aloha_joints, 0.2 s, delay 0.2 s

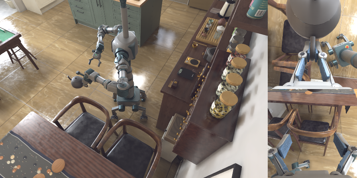R joints 67 40 -89 137 -152 36 44, 337 72 1045, 27 87 -41, 95 -30 -2, 96. L joints 55 103 -49 136 -87 61 13, 363 362 1096, 44 -18 -88, -42 -91 -2, 8. Torso joints 414. Base. Camera -99 1277 2268, 1 -59 -81, -100 0 -1
[0.956, 1.792, -0.848, 2.376, -1.527, 1.065, 0.232, 0.08, 1.175, 0.697, -1.559, 2.392, -2.648, 0.626, 0.770, 1.00, 0.414, 0.000, 0.000, 0.000]

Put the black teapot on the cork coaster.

[0.956, 1.799, -0.855, 2.372, -1.524, 1.049, 0.222, 0.00, 1.176, 0.691, -1.559, 2.387, -2.647, 0.628, 0.771, 1.00, 0.414, 0.005, 0.069, -0.197]
